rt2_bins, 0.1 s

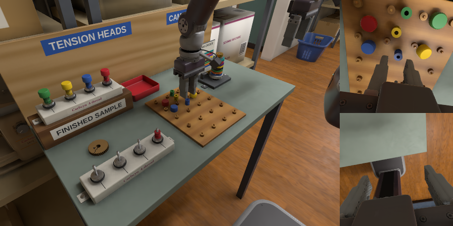R 332 -160 211, 0 0 -100, 0 -100 0, 94. L 495 177 64, -1 1 -100, -1 -100 -1, 29. Base. Camera 87 637 454, 58 -53 -62, -67 -74 1

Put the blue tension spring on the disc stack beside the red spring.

0 128 128 128 128 128 128 0 128 128 127 128 128 128 175 128 128 128
